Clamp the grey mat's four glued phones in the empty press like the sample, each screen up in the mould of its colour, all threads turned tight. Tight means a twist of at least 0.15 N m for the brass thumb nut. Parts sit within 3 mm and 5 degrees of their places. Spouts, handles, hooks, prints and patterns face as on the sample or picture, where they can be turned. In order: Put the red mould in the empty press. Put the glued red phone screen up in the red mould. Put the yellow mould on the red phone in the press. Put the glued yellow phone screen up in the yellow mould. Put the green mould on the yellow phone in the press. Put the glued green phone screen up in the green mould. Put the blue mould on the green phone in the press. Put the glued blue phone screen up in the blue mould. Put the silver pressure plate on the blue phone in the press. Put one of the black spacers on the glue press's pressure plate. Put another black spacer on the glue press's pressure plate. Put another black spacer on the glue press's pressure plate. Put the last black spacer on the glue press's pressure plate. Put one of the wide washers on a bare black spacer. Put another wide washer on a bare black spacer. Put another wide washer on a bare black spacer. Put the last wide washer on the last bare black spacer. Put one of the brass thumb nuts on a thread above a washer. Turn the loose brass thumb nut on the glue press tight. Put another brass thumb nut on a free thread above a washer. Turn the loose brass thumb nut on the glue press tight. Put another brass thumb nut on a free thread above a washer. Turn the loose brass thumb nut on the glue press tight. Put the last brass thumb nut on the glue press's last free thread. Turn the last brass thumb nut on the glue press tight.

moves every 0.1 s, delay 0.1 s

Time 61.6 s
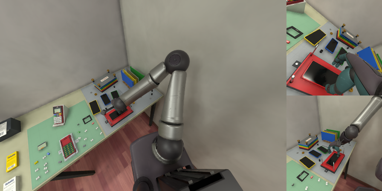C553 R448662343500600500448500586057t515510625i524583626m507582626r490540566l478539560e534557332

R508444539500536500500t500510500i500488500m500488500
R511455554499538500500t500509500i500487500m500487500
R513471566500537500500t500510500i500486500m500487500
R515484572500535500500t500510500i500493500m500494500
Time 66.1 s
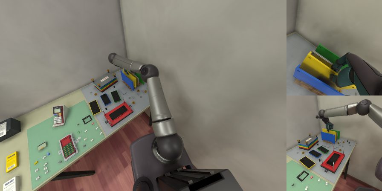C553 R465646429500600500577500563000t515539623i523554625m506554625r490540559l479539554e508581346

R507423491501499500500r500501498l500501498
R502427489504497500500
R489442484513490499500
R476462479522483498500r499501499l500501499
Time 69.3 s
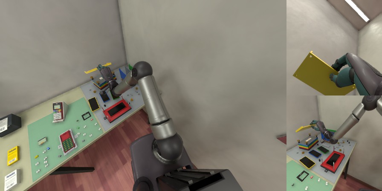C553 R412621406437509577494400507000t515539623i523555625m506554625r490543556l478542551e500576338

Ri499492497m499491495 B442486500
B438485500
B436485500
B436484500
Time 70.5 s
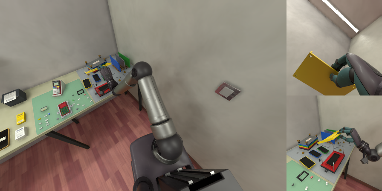C553 R411621407437509577494400507000t515539623i524555625m506554625r490543556l478542551e498576341

hold
hold
hold
hold
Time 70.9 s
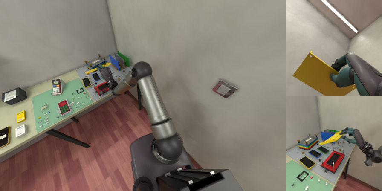C553 R412621407437509577494400507000t515539623i524555625m506554625r490543556l478542551e498576341

hold
R501509499503500503500
R500522501507500505500
R499538502512500508500
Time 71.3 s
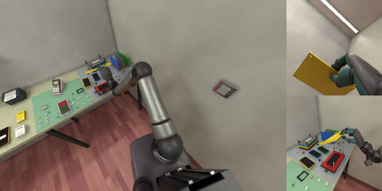C553 R411622407437507577496400505000t515539623i524555625m506554625r490543556l478542551e496581343

R499549503515500511500
R499557502517500513500
R500558501518500513500
R500554500515500511500
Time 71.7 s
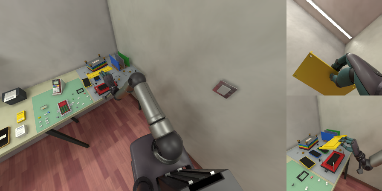C553 R411639408437485576509401488000t515539623i524555625m506554625r490543556l478542551e488609347

R500548499512500508500
R501536499t501512496
R502524499503501502500
R502511500
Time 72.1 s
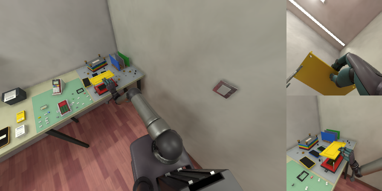C553 R410655408439470573517405475000t515539623i524555625m506554625r490543556l478542551e484631344

hold
hold
hold
hold
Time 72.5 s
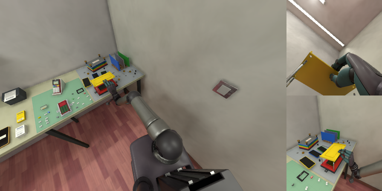C553 R411657408440470574517405475000t515539623i524554625m506554625r490543556l478542551e484633343

hold
hold
hold
R501497500
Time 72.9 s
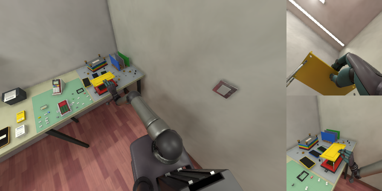C553 R411657408440470574517405475000t515539623i524554625m506554625r490543556l478542551e484633343

hold
hold
hold
R501499499
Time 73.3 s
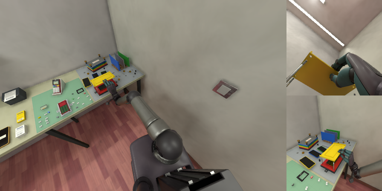C553 R410657409440470574517405475000t515539623i524554625m506554625r490543556l478542551e484632343

R501501499501500501500
R501504499501500502500
R501505499
R501505500
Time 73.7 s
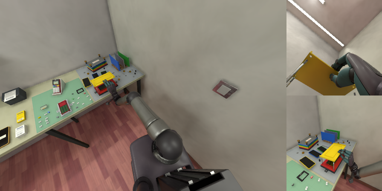C553 R410658408440469574518405474000t515539623i524554625m506554625r490543556l478542551e483635343

R502505500
R502505500m499490494
R502505499
R501506499
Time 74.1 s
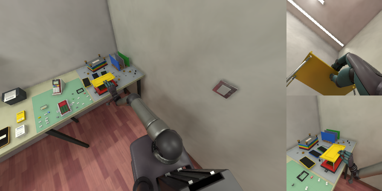C553 R410661409440468574518405474000t515539623i524554625m506554625r490543556l478542551e483638342

R501506499
R501505499
hold
hold
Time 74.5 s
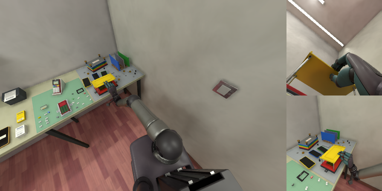C553 R410663409440468574518405474000t515539623i524554625m505554625r490543556l478542551e483641341

hold
R502501499496500497500
R502504499491500492500t500510497m500491495
R502505499485500488500t500508498i498494498m500492496
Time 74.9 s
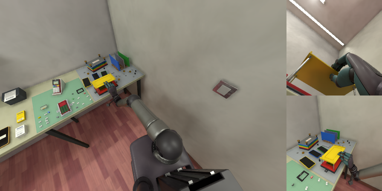C553 R410664409439474575515403479000t515539623i524554625m505554625r490543556l478542551e484637342

R502507499482501486500t500507498i499495498m500493496
R501507498480501484500
R501508498480500484500t500507498m500494497
R501509499480500484500i499496499m500495497
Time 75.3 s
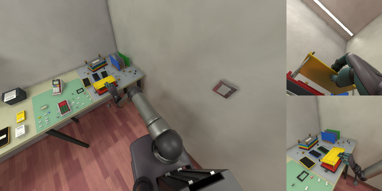C553 R410668409438504578496400502001t515538624i524553625m506553624r490543556l478542551e487620347

R501511499480500484500t500507498i499497499m500496498
R501512499482500485500t500507498
R501513499484500487500
R501513500487500489500i500498500
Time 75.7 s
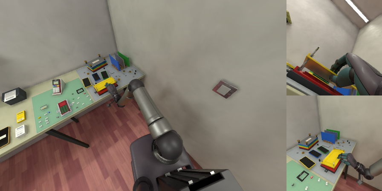C553 R410674409441532574478405524002t515536624i523553625m506554625r490543556l478542551e489608347

R501510500490501492500i500499500
R502506499494500495500
Rt501509497
hold
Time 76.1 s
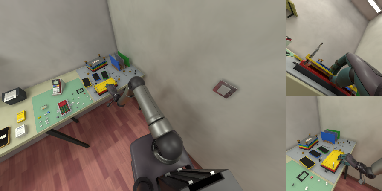C553 R410677409444542571472409532004t515534625i523552625m506554625r490543556l478542551e490604347

hold
hold
R502499498496501497500t500505499m500498499
R503499497494501495500t500501500m500500501
R504499495492501494500t500498500i500502500m500502500
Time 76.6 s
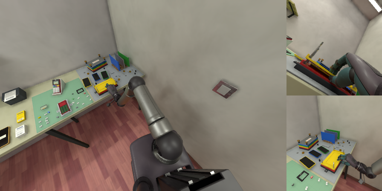C553 R410677408445545570471411534005t515534625i523553625m507555625r490543556l478542551e490602347

R506499492493500494500t500495500i500504500m500503500
R508499490493500494500t500495500m500502499e509482500
R509499489493500494500e509481499
R510498489493500495500t500494501
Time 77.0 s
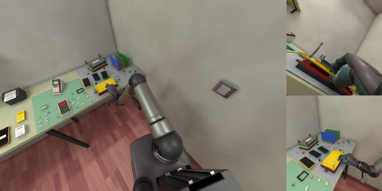C553 R412678406449555566464416542008t515534624i523557625m507558625r490543556l478542551e493596347

R511496488493500495500
R512485486492500494500t500501500i500503500m500501500r500498503l501498502
R511475483489503493500t500503499m500502500r500497504l501498505
R505468475485512495500t500504499r500498506l500499504e507452481
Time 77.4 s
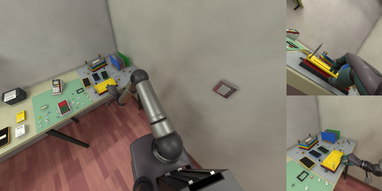C553 R416676401453564561459423549014t515529625i523558625m507559625r490542558l479541552e496585344

R498468466480521497500l500499503e497453474
R492471459477529498500l500500502e486459469
R489475458476533499500r500500502
R488479458476535500500r500500502l500500502
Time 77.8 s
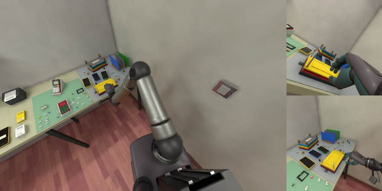C553 R416666390470579554473439575013t515533624i523560625m507560625r490540563l478539556e493570335

R487480457475539501500r500500502
R486479455473542501500r500500502l500500502
R484478451470546501500r500500502e473509488
R484477447468548501500l501500501e470519493
